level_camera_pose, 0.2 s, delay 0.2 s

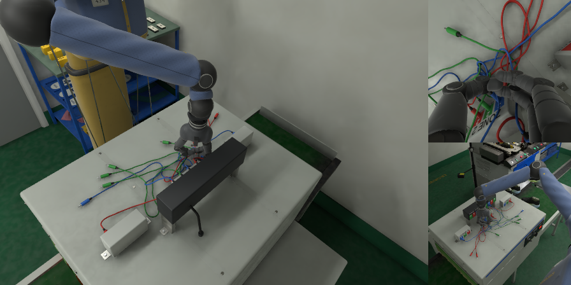R -4 840 684, -6 100 6, 100 6 1, 0, tips 0 -5 156, 15 2 158, -15 2 158. Base. Camera 887, 7 74 67, 100 -9 0
R499710421494600506600506501000t500500500i500500500m500500500 B500500500

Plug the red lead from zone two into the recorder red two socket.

R502714421493600507600507501000t500514490i500487492m500488492
